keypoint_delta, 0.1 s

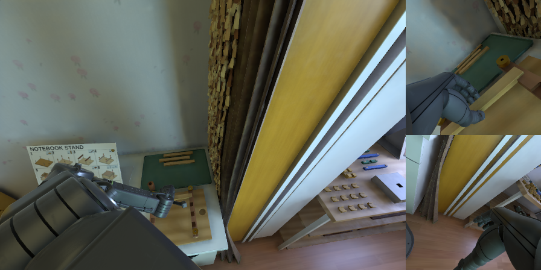R 311 861 -93, -3 100 -9, 31 10 95, 81, tips 13 -10 103, 18 89 104, 3 90 105, -11 90 102, -24 88 86. L -151 766 343, 0 100 4, 14 4 -99, 17, tips 12 -22 105, 20 -52 105, 5 -51 105, -9 -36 47, -18 -35 42. Base. Head 35 45. Camera 1596, 0 70 71, 100 0 0

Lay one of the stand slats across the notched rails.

R500500500 L500501500501500495499500504t500502500i500498500m500499500r500500500l500500500 B500500500 E499500
